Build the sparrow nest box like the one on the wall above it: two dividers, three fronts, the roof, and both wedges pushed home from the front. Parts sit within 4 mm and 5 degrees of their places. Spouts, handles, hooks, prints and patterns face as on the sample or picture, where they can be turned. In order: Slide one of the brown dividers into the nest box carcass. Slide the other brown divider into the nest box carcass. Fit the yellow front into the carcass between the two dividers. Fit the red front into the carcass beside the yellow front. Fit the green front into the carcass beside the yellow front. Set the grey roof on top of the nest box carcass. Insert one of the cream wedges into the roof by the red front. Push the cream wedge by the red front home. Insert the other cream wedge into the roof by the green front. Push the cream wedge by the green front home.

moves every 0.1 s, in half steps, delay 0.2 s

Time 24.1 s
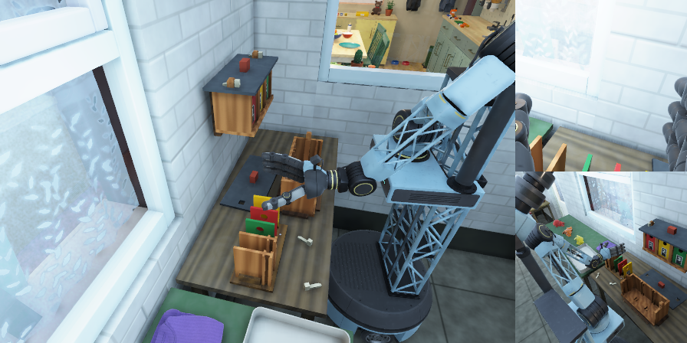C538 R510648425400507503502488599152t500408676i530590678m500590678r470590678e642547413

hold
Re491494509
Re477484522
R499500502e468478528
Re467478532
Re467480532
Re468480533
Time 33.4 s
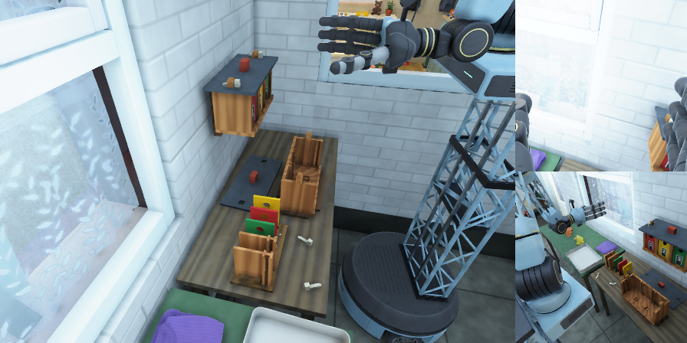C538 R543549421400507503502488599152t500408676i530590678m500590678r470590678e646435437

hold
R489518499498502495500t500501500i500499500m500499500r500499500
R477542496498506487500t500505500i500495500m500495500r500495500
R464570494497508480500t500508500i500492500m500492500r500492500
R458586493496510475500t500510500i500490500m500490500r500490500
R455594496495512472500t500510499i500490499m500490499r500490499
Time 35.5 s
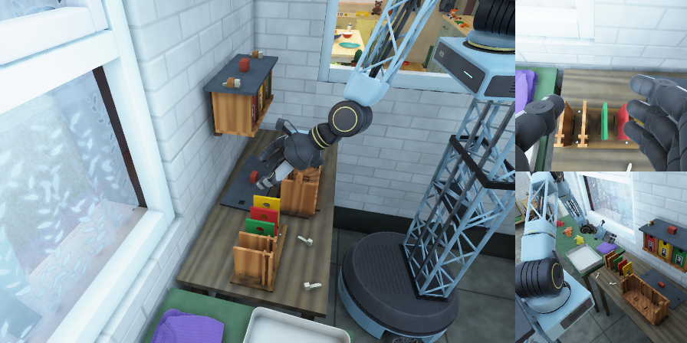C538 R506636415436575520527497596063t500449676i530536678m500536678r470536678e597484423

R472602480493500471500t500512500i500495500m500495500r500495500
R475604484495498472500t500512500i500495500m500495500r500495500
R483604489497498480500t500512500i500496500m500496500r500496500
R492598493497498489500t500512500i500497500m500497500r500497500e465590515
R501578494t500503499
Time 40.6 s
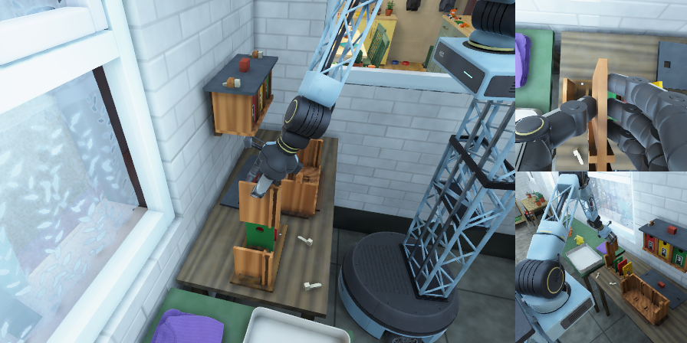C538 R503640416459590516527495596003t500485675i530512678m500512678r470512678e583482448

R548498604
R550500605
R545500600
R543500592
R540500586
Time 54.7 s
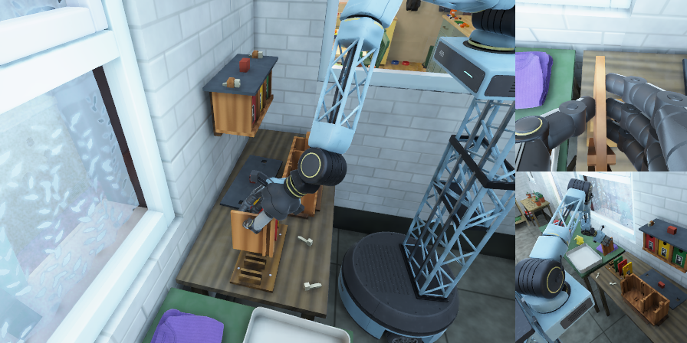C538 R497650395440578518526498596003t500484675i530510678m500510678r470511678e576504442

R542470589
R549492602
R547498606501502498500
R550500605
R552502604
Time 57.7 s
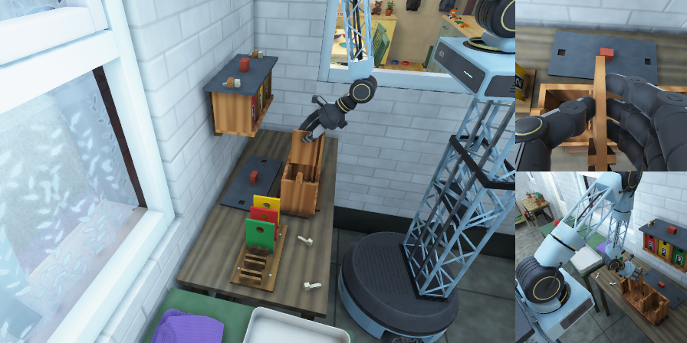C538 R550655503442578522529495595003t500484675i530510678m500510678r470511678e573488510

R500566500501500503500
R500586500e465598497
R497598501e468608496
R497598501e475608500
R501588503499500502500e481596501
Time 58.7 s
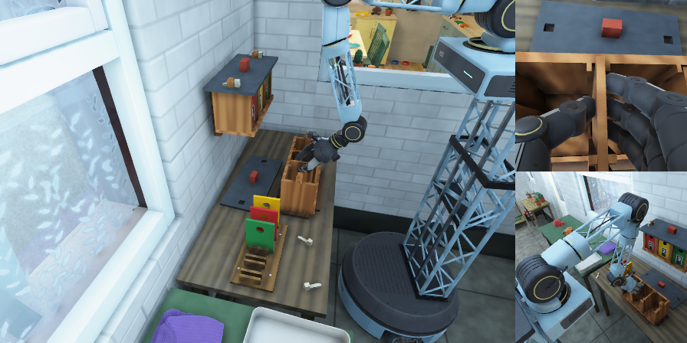C538 R549692503441577523530495595003t500484675i530510678m500511678r470511678e562529511

R501514498
hold
R500500500
hold
Rt500519491i500489495m500489495r500489495
Rt500507498i500496499m500496499r500496499
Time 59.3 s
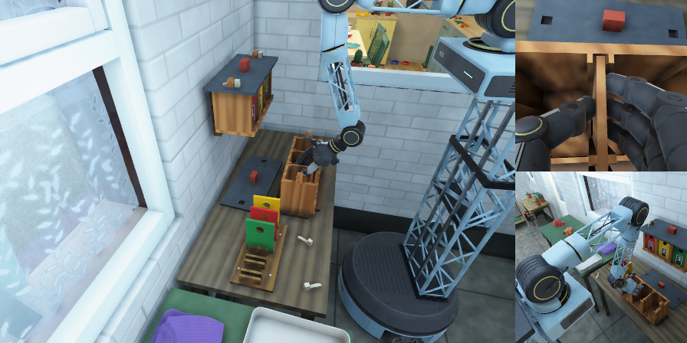C538 R549696503442578522530495595003t500484675i530510678m500511678r470511678e562532511

Rt500499500i500501500m500501500r500501500
hold
Ri500501500m500501500r500501500
Rt500500499
Rt500497500i500503500m500503500r500503500
Rt500493500i500509500m500509500r500509500
Rt500492501i500509500r500508500
Rt500495501m500506500
R500496500t500499500m500502500r500502500
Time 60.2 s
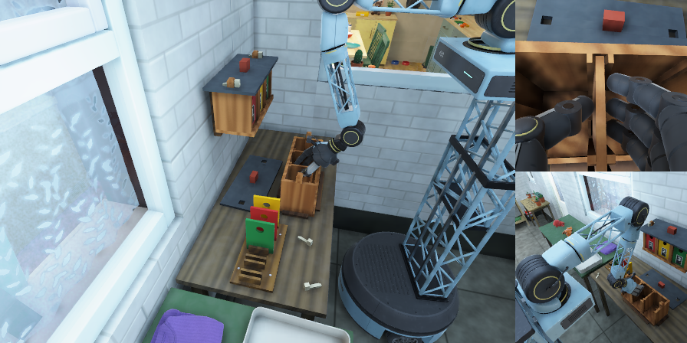C538 R549696503442578522530495595018t500477675i530519678m500519678r470519678e562532511

R500476500t500501500
R500452500t500502500
R497426496499500497500
R493408492498498495500
R483400481498498495500e523380483
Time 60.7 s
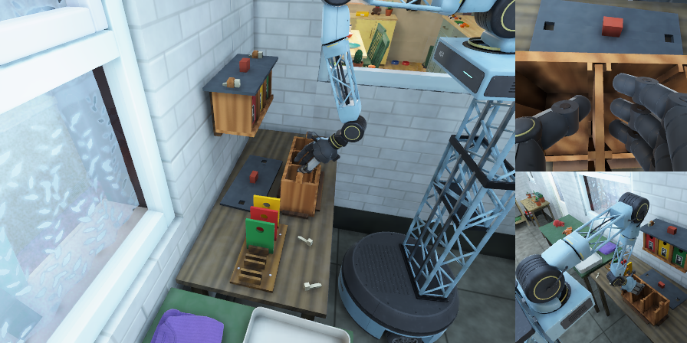C538 R549686503442579522530495595021t500476676i530521678m500521678r470521678e563522511

R473406469497498494500e527384471
R456436446498496492500
R442468427498496492500
R433492418498498492500i500499500
R432502415497498494500
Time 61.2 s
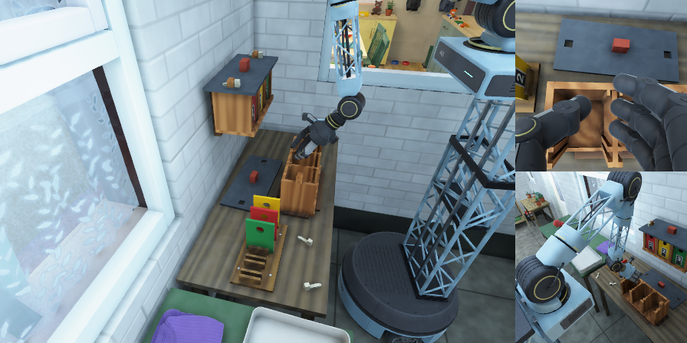C538 R540667492446582519527496596020t500477676i530522678m500521678r470521678e568497502

R432504415497498494500
R432504415497498494500
R432508415497496494500
R434516416497496494500
R440530426498498495500
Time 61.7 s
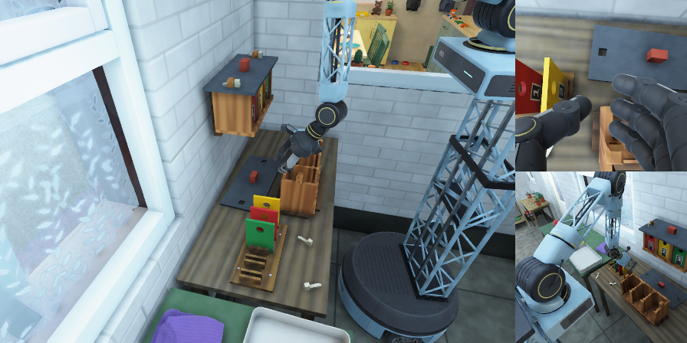C538 R522669470451586515525497597020t500477676i530521678m500521678r470521678e568497484

R448542437497498496500e496546429
R464544453497498496500e494546453
R475534470e494538474
R490520490
hold
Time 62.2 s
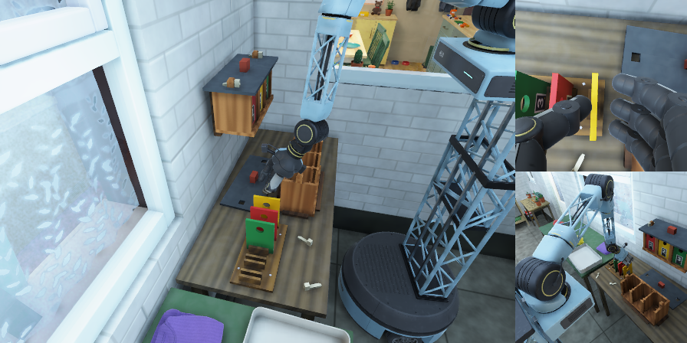C538 R510678454455588513523497597020t500477676i530521678m500521678r470521678e567506468

hold
R500498500
R500502500
R500518500
R500536500
R500550500
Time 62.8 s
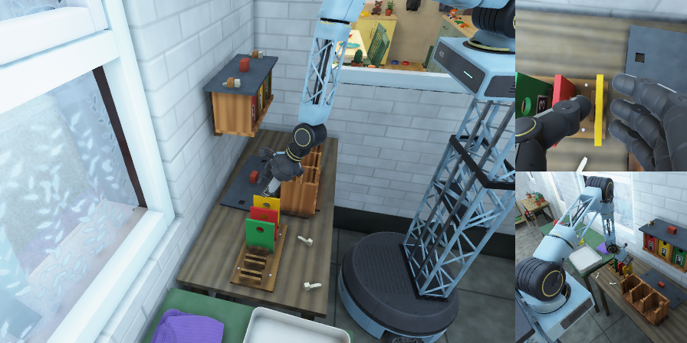C538 R510680454455588513523498597020t500477676i530521678m500521678r470521678e566509468

R502554501
R502550501
R501540498
R501522498
hold
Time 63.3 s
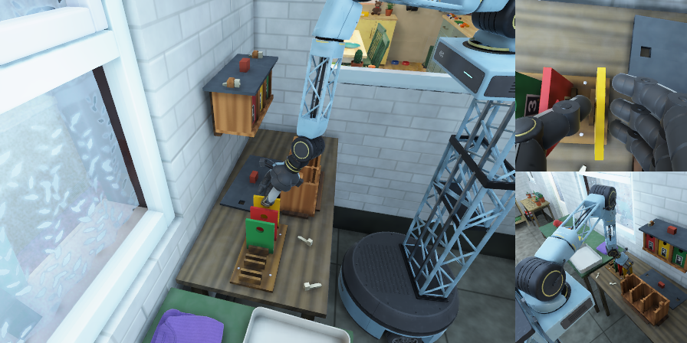C538 R510693454455588513523497597020t500477676i530521678m500521678r470521678e564521469

R502500501
hold
Rt500501500i500497500m500498500r500498500
Rt500505500i500494500m500495500r500495500
Rm500495500
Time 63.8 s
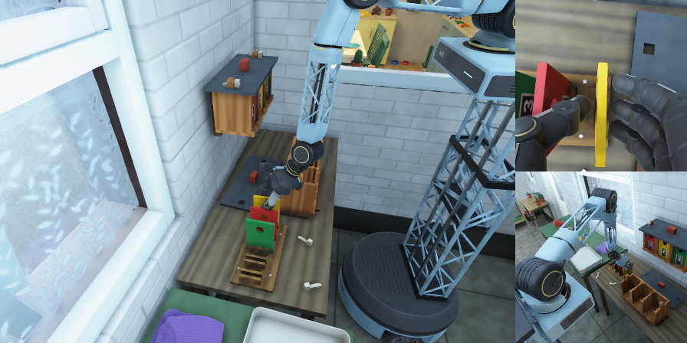C538 R510694454455588513523498597020t500477676i530521678m500521678r470521678e563522469

Rt500505500i500494500m500495500r500495500
Rt500505500i500494500m500495500r500495500
Rt500505500i500494500m500495500r500495500
Rt500499500i500499499m500495500r500495500
Rt500499500m500498500r500499500
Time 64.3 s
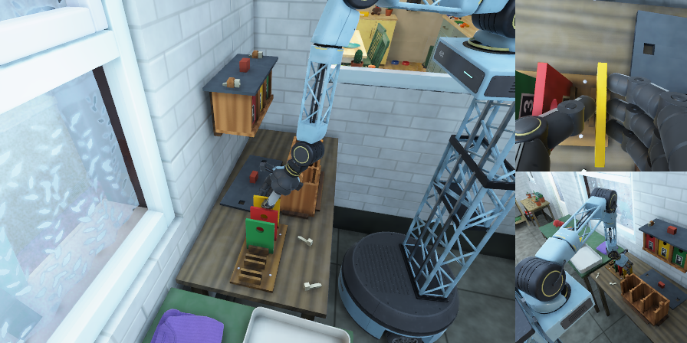C538 R510694454455588513523498597007t500483676i530513679m500514678r470514678e563522469

Rt500511496i500493497m500495498r500495498
Rt500523490i500487496m500491496r500491496
R500496500t500529485i500483494m500486494r500487494
R500476500i500484493m500486493
R500450500i500483493r500486494
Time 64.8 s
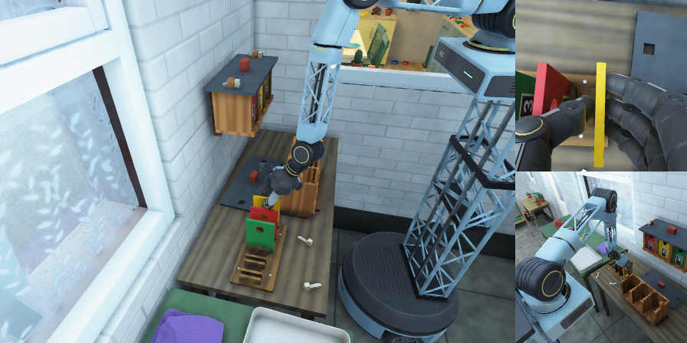C538 R510694454455588513523498597003t500484676i530511678m500511678r470512678e563522469

R500420500t500527486
R500398500m500486494
R500390500
R500388500e539396483
R499390502e545398477
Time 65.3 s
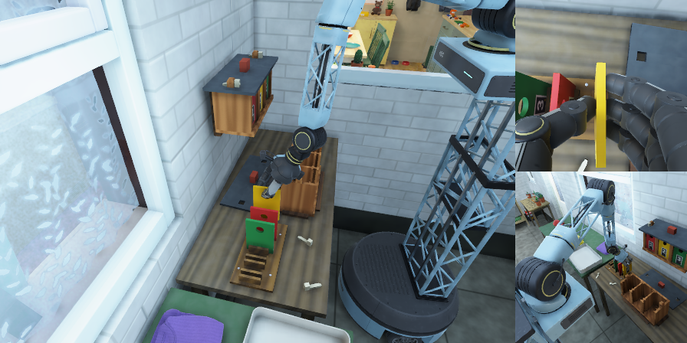C538 R510676454454588513523498597003t500485675i530510678m500511678r470512678e568502469

R502392501501506498500
R503406504501518498500
R506418506498528499500e544436469
R512436511496534503500e532448495
R521450525496536507500e519460520
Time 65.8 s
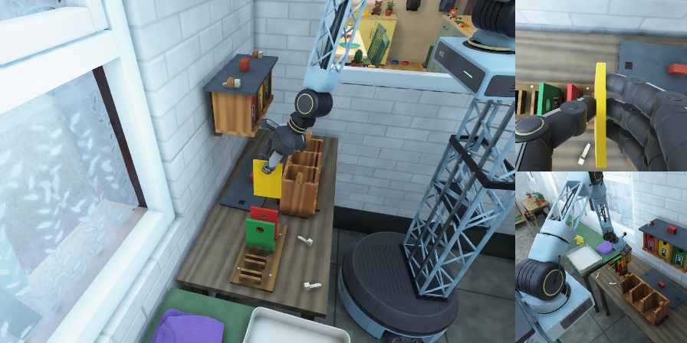C538 R510649455456588516531498595003t500485675i530510678m500511678r470512678e580479462

R531470535495534513500e502478547
R534488537494528519500e490492563
R537500541492526523500e486502559
R539502542489526524500e488506543
R544500545489528524500e489508537
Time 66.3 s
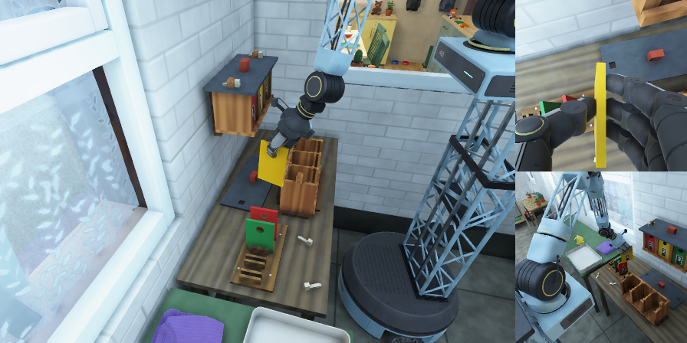C538 R517640462452584525556508582003t500485675i530510678m500511678r470512678e581473474

R547502547488530521500
R549502552489532519500
R550502555489532517500
R553500557490534510500
R554500559488536505500
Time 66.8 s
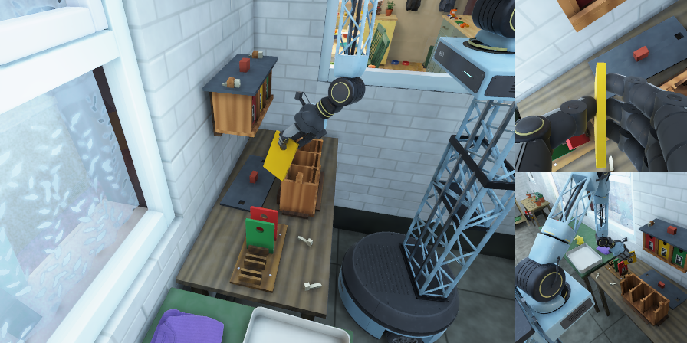C538 R529640475443576531573529562003t500485675i530510678m500511678r470512678e578475484

R554500559488536500500
R551500560489536494500
R551498557492536486500
R548498554493534483500
R546498553493532480500
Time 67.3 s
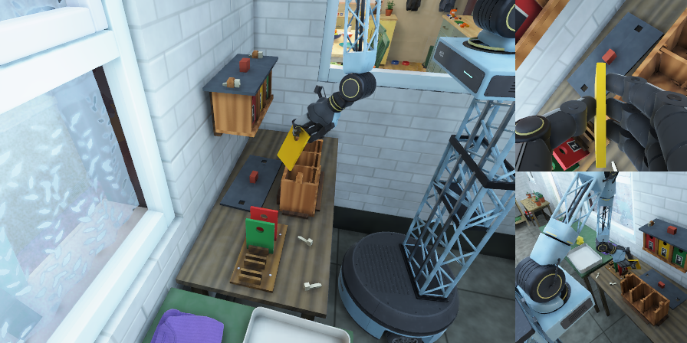C538 R543640491454579540588535533003t500485675i530510678m500511678r470512678e580472494

R543500551493530476500
R539500549494528474500
R533498543495528472500i500483492
R532498542493528471500
R532500541493526471500
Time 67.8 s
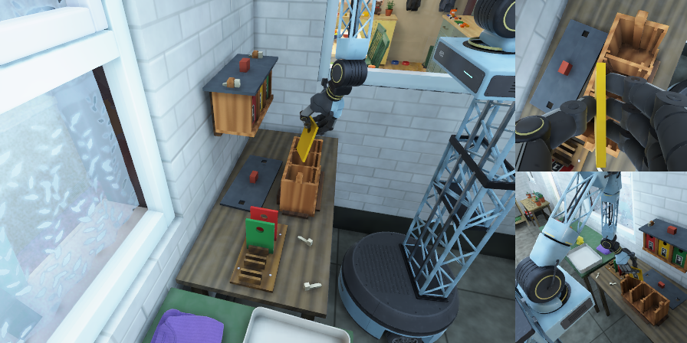C538 R556640504482588544598517505003t500485675i530510678m500511678r470512678e584467502

R531514540493526476500
R528534536494526481500
R520548527496524486500
R512548516499518493500
R507534508499512497500
